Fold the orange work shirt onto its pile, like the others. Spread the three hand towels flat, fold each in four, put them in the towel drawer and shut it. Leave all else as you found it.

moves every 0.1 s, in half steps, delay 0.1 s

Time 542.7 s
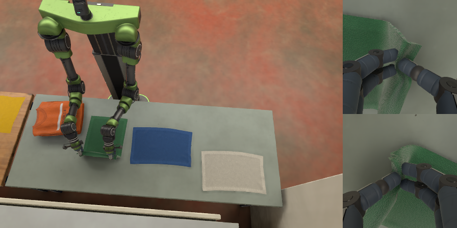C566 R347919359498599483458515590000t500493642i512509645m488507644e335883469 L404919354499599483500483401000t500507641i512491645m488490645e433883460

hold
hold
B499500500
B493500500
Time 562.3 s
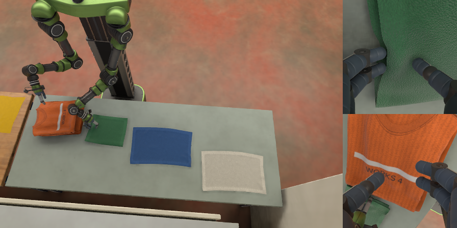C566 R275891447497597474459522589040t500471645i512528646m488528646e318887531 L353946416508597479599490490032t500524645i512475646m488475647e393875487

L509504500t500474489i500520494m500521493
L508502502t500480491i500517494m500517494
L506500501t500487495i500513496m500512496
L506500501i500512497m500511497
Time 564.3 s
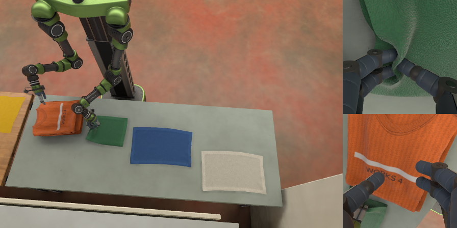C566 R275891446497597474459522589040t500471645i512528646m488528646e318887531 L359939415495598479599503490000t500505641i512490645m488490645e402880492

L530452500503500527500m500516493
L523464499503500520500
L514478499500500512500
Lt500485492i500516493
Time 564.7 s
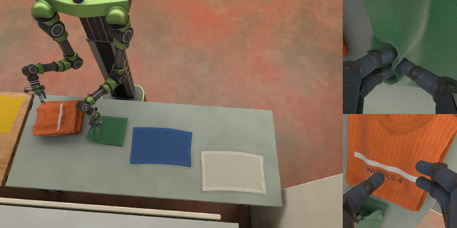C566 R275891447497597474459522589040t500471645i512528646m488528646e318887531 L363932415482596481598517490000t500505641i512490645m488490645e408882495

hold
L501500503
hold
hold
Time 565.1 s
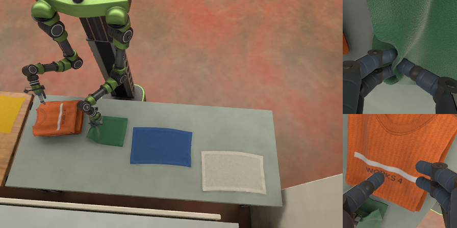C566 R275891446497597474459522589040t500471645i512528646m488528646e318887531 L363932415481596481598517490000t500505641i512490645m488490645e409882495

hold
hold
L495506502498500495500
L485516503500500488500
L472528505498500478500
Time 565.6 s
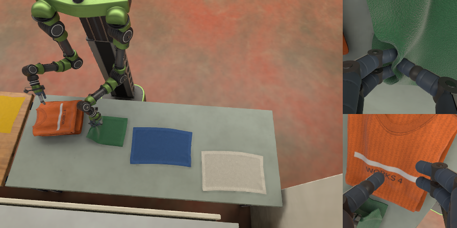C566 R275891447497597474459522589040t500471645i512528646m488528646e318887531 L363932415483597481598516490000t500505641i512490645m488490645e407882495

L465538506498500474500
L456542506497500473500
L456544506497500476500
L460536506498500483500
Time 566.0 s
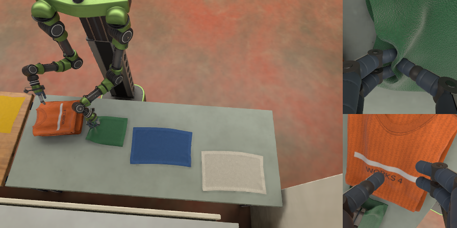C566 R275891446497597474459522589040t500471645i512528646m488528646e318887531 L356939415498598480600500490000t500505641i512490645m488490645e398878490

L470526504500500488500t500484491
L484514505
hold
hold
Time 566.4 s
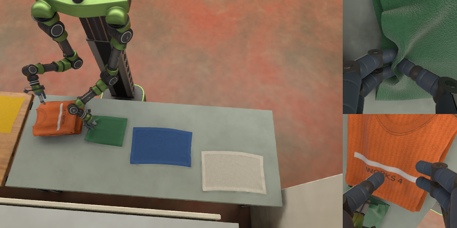C566 R275891446497597474459522589040t500471645i512528646m488528646e318887531 L351944416505598479599493491000t500505641i512490645m488490645e393875487

L502498501
hold
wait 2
L498498504t500487493i500514494m500514494
L494498503t500497499i500506498m500506498
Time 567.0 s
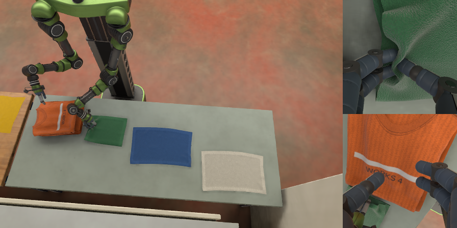C566 R275891446497597474459522589040t500471645i512528646m488528646e318887531 L351944416505598479599493490000t500505641i512490645m488490645e393875487

L486498504t500515503i500490501m500489501
L483496502t500513504i500493501m500492501
L480496503499500502500t500523504i500483501m500483501
L477492504500500504500i500486501m500486501
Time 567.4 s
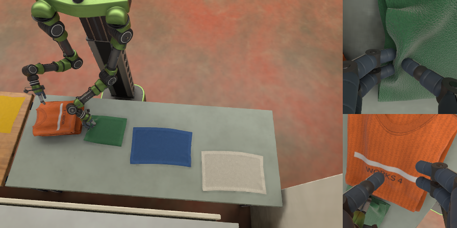C566 R275891447497597474459522589040t500471645i512528646m488528646e318887531 L348944416505598479599493490016t500516644i512484646m488484646e391874487

L479486505500500509500t500511501i500490501m500490501
L484478505501500514500t500502500i500497500m500497500
L501462503502500517500t500503500i500496500m500496500
L522446498502502517500t500503500i500496500m500494500
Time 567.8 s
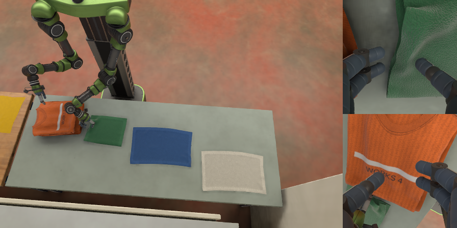C566 R275891446497597474459522589040t500471645i512528646m488528646e318887531 L345941417499598479600499491039t500529646i512473647m488474647e392875487

L550436496501500514500t500505500i500494500m500493500
L566436495500500512500i500496500m500496500
L554454497
hold
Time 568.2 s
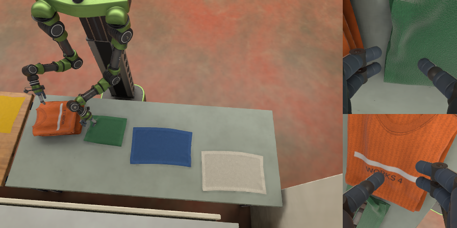C566 R275891447497597474459522589040t500471645i512528646m488528646e318887531 L353931416490598480599508490049t500533646i512468646m488467647e401879491

L509494500
L502498501
hold
R505498503t500499500 L504498502499500502500
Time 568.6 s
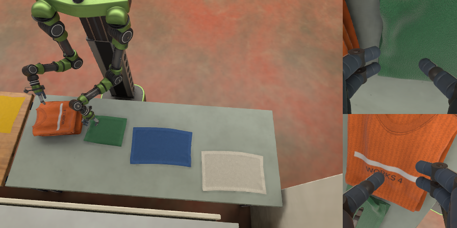C566 R275891446497597474459522589040t500471645i512528646m488528646e318887531 L355929415490598480599508490049t500534646i512467646m488467647e401879491

R518500505502496501500 L511496504492496502500
R534504505502494501500i500501500m500501500 L522494505485490503500t500501500m500499500
R555510507504488502500t500499500 L535492508477484504500
R573514508503486504500t500498500i500502500m500502500 L545490509470478504500i500499500
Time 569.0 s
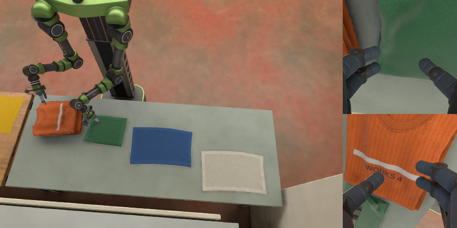C566 R279892447498597475457521588041t500470645i512529646m488528646e320887534 L357929416490596474599509493050t500534646i512467646m488467647e404881495

R582516508504484505500 L552488510466476504500
R583516507505482503500m500502500 L553488511463474505500
R574514502505482503500i500501500 L551490512466472509500
R560514494505484503500t500499500i500501500 L544492511471470511500t500501500i500499500m500499500
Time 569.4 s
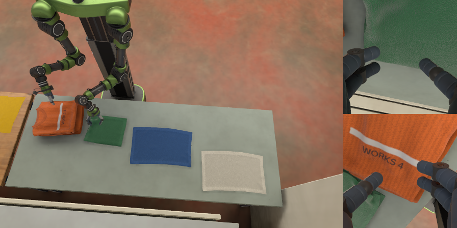C566 R293895448498598478448518583044t500469645i512530647m488530646e322886540 L365926417492588454599512506051t500534646i512466646m488467647e413885504

R543512485504488502500 L537494511480468516500
R528510474502490501500t500499500i500501500m500501500 L533494511488468523500
R516508466502490501500 L530496512493466526500
R509508462502490501500t500499500i500501500 L526496512494466528500t500501500m500499500
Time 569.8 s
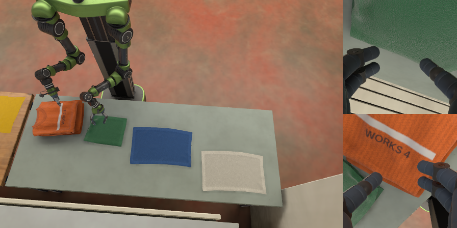C566 R300897445498598480441515580046t500468645i512531647m488531646e320887539 L372925418493581442594525523052t500535646i512466646m488466647e418886510

R505506462502490501500 L525498513494466528500
R505508462502492501500t500499500i500501500m500501500 L525498513494466528500
R507506463502492501500 L524498515495466529500
R508506461501492503500t500499500i500501500m500501500 L524496515495464529500i500499500m500499500
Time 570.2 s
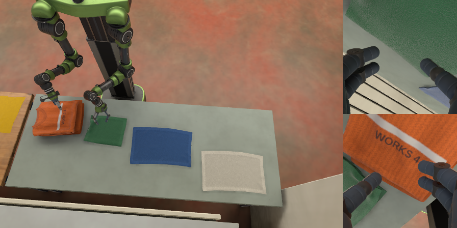C566 R301899437498598482437513576047t500467645i512532646m488532646e317887531 L376925420492577437581542541053t500536646i512466646m488466647e422887514

R508506461501490503500 L525498513495464529500
R506508460500490500500t500499500i500501500m500501500 L525498513494466528500
R509510462500492500500 L523498512494466528500
R516510463502490501500t500499500i500502500m500502500 L520498513496466528500t500501500i500499500m500499500
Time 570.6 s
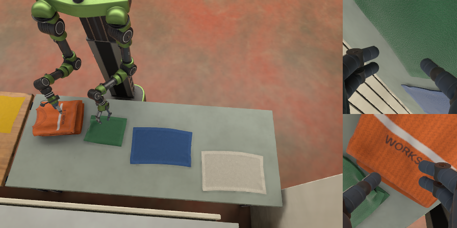C566 R302900430498598482432512573049t500466645i512532646m488532646e315887525 L381925422492574433562556555054t500536646i512465646m488465647e426887518

R526512462504488502500t500499500 L517500514501466528500
R535516462504484502500t500498500i500502500 L516500513505466528500t500502500
R543520459504482502500 L514502512507466529500t500501500i500499500
R549522461504480502500t500498500m500502500 L512502511507466529500t500501500m500499500
